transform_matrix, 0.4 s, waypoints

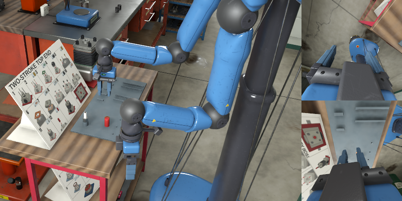R 498 -109 902, -1 0 -100, -100 3 0, 30. L 347 347 940, 0 0 -100, 17 -99 0, 94. Base. Camera 309 1145 1775, -1 -81 -58, -100 -4 8
right matrix: -0.026 -1.000 -0.005 0.498 -1.000 0.026 -0.002 -0.109 0.003 0.005 -1.000 0.902; gripper: 0.030
left matrix: 0.985 0.171 -0.002 0.347 0.171 -0.985 0.001 0.347 -0.002 -0.001 -1.000 0.940; gripper: 0.094
base: 0.000 0.000 0.000

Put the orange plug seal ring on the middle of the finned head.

right matrix: 0.104 -0.995 -0.002 0.477 -0.995 -0.104 0.000 -0.044 0.000 0.002 -1.000 0.852
left matrix: 0.985 0.171 -0.002 0.348 0.171 -0.985 0.001 0.347 -0.002 -0.001 -1.000 0.940
